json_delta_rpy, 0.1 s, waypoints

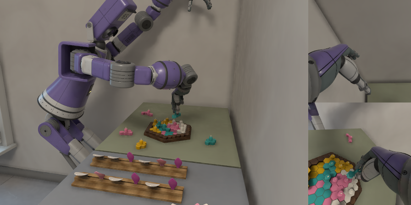R 524 -155 895, 1 0 -100, -26 97 0, 8, tips 15 36 124, 24 59 126, 6 58 125, -10 42 59. L 634 136 1399, 22 -21 -95, -96 -22 -17, 96, tips 15 12 123, 21 -106 124, 4 -106 125, -13 -107 122. Base. Camera 507 -1271 1251, -8 96 -27, 100 9 1

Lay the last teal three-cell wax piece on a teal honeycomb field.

{"right": {"position": {"x": -50.6, "y": -42.9, "z": -0.7}, "rotation": {"roll": -0.1, "pitch": 0.6, "yaw": 17.8}, "grip": 0.00, "thumb": {"thumb_x": 0.6, "thumb_y": 6.8, "thumb_z": -2.0}, "index": {"index_x": -0.8, "index_y": -3.6, "index_z": -1.1}, "middle": {"middle_x": -0.1, "middle_y": -2.8, "middle_z": -1.2}, "ring": {"ring_x": 0.0, "ring_y": -0.5, "ring_z": 0.2}}, "left": {"position": {"x": -0.4, "y": -0.1, "z": 0.7}, "rotation": {"roll": 0.2, "pitch": -0.1, "yaw": -0.4}}, "base": {"forward": 0.1, "left": -0.4, "turn_left": 0.0}}
